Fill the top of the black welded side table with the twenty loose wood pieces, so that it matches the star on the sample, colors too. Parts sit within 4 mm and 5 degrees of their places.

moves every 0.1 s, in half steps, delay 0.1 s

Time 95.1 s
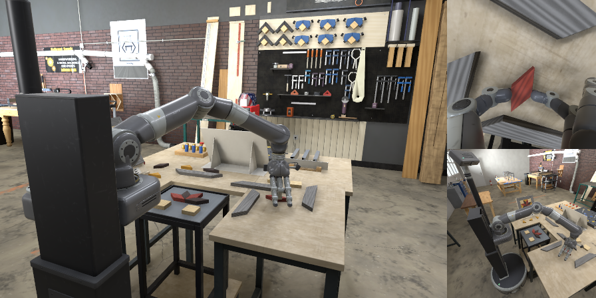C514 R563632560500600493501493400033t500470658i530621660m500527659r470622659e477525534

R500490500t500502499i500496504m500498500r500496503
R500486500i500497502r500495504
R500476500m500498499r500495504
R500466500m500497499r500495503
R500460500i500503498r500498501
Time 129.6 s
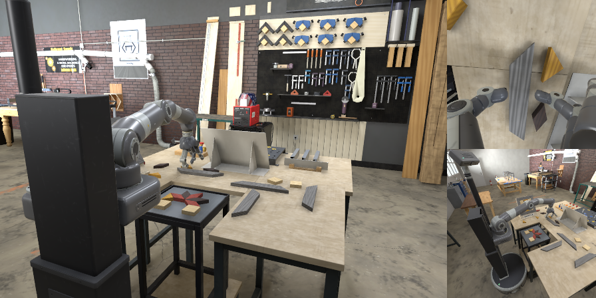C514 R453624655503600507533493594048t500463658i530624657m500535660r470619662e432538555

R533508487500502500500r500505496
R545510483
R547514482
R539522482r500502498
R532530489
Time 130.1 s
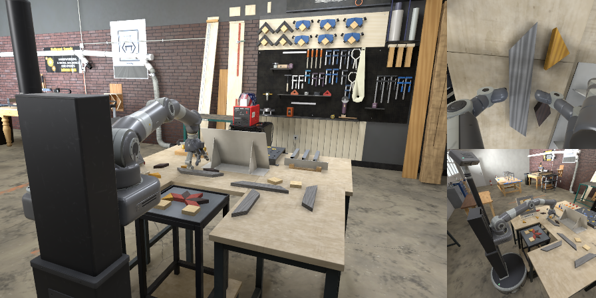C514 R461626651502600506534493594048t500463658i530624657m500535660r470623659e436535554

R516528495
R506520498
R499510498r500503497
hold
R500500500
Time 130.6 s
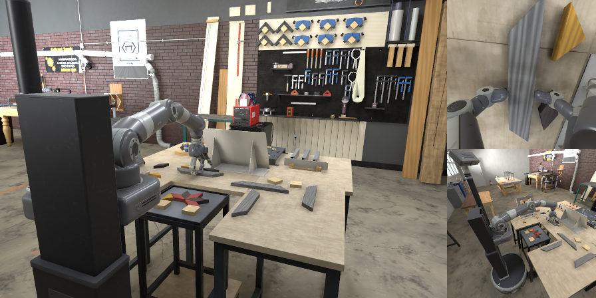C514 R466633650502600506534493594048t500463658i530624657m500535660r470623659e438537554

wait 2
Rt500505500m500495500r500502498
hold
Rm500495500
Rt500498500m500498499
R498498501t500500499i500496504m500496498r500501499
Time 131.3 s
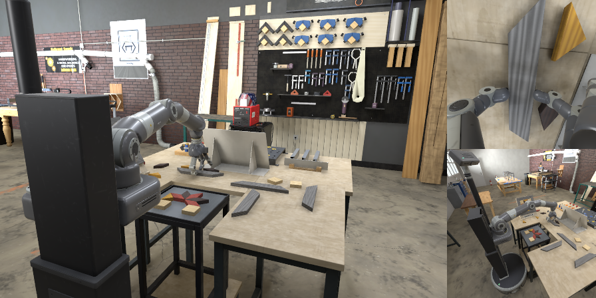C514 R466633650503600507534493594043t500466659i530624657m500532661r470621660e438537554

Rt500501499i500493506m500495498r500496503
R500498500t500502499i500493506r500494505
R502496499t500504499i500492506m500495499r500494504
R502490499i500492506m500495499r500497502
R500484500t500504499i500492506m500495499r500498501
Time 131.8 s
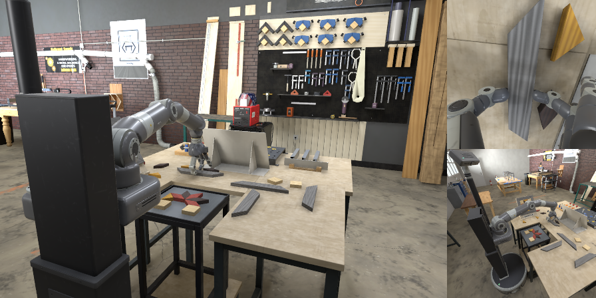C514 R466632650503600506534493594041t500465658i530615665m500530660r470612668e438537554

R500474500i500492505m500494499r500501499
R500466500t500504499i500495503m500494498
R500458500
R500458500i500496502
R500466500
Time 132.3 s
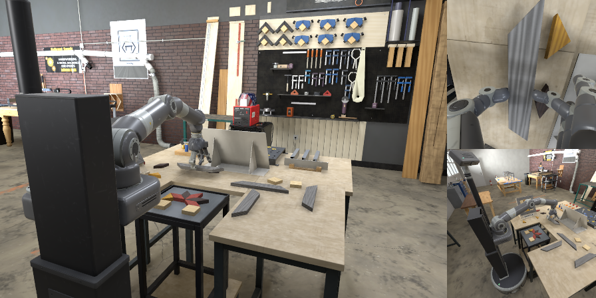C514 R466623650503600507534493594041t500466658i530607671m500530661r470606671e438532553

R500476500
R500490497498500501500i500496502
hold
R500500500
hold
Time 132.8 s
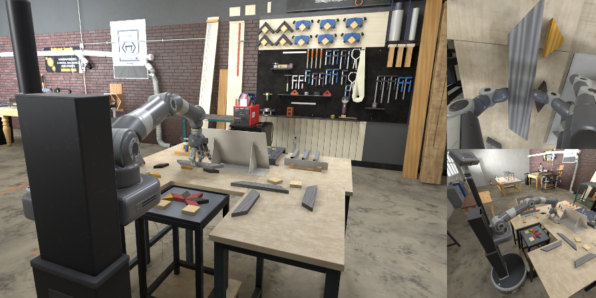C514 R466619650502600506534494594041t500466658i530601673m500530661r470606671e438530552

R500498497
R503498480
R504498459
R504496439
R504498426500502500500i500501499
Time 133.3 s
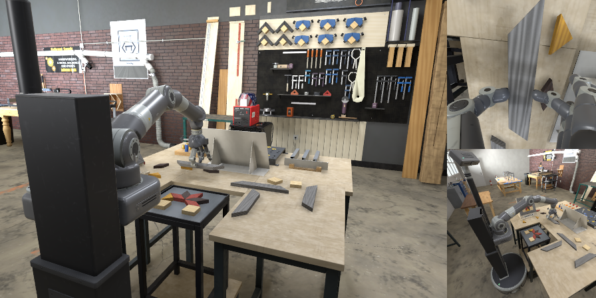C514 R466619644502600506534493594041t500466658i530600674m500530661r470606671e437522550

R504498416
R506498405498502501500e487418457
R507498394
R507500391497502500500
R507500391497504500500
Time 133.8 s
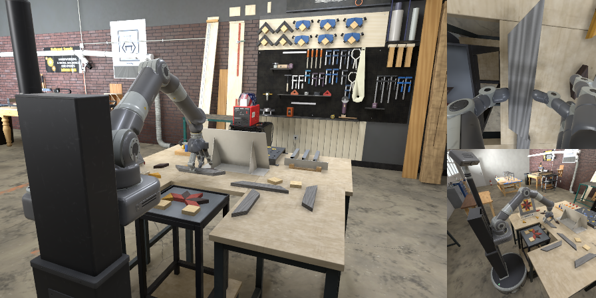C514 R468619618502600507535493593041t500466658i530601673m500530661r470606671e434498539

R507500391
R507500394
R508500398496502501500
R507508407
R505520428498502501500
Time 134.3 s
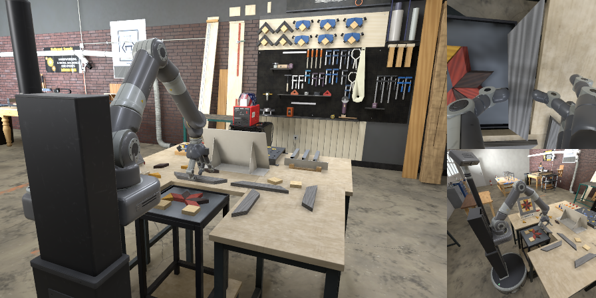C514 R470620588502600506537494593041t500466658i530601673m500530661r470606671e435482524

R504528452
R501526479
R501520494497500500500
hold
R500502500
